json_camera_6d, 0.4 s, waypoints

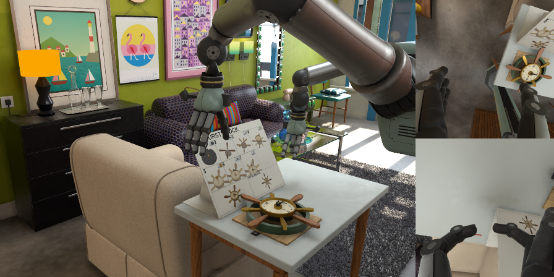R 370 60 1548, -2 96 27, -46 24 -86, 25, tips 0 -22 129, 23 103 129, 0 21 130, -23 102 129. L 10 7 978, -1 96 29, 56 -23 79, 126, tips 0 76 145, 23 -74 147, 0 -74 147, -23 -74 147. Base. Camera 640, 1 -96 -29
{"right": {"position": [0.370, 0.060, 1.548], "rotation": [0.888, 0.141, -0.439, -0.460, 0.235, -0.856], "gripper": 0.025, "thumb": [0.000, -0.022, 0.129], "index": [0.023, 0.103, 0.129], "middle": [0.000, 0.021, 0.130], "ring": [-0.023, 0.102, 0.129]}, "left": {"position": [0.010, 0.007, 0.978], "rotation": [-0.827, -0.165, 0.538, 0.562, -0.234, 0.793], "gripper": 0.126, "thumb": [0.000, 0.076, 0.145], "index": [0.023, -0.074, 0.147], "middle": [0.000, -0.074, 0.147], "ring": [-0.023, -0.074, 0.147]}, "base": [0.000, 0.000, 0.000]}

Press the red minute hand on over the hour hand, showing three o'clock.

{"right": {"position": [0.402, 0.038, 1.647], "rotation": [0.508, 0.253, -0.823, -0.861, 0.120, -0.494], "gripper": 0.025, "thumb": [0.000, -0.022, 0.129], "index": [0.023, 0.103, 0.129], "middle": [0.000, 0.020, 0.130], "ring": [-0.023, 0.102, 0.129]}, "left": {"position": [0.010, 0.006, 0.978], "rotation": [-0.827, -0.165, 0.538, 0.563, -0.233, 0.793], "gripper": 0.126, "thumb": [0.000, 0.076, 0.145], "index": [0.023, -0.074, 0.147], "middle": [0.000, -0.074, 0.147], "ring": [-0.023, -0.074, 0.147]}, "base": [0.000, 0.000, 0.000]}
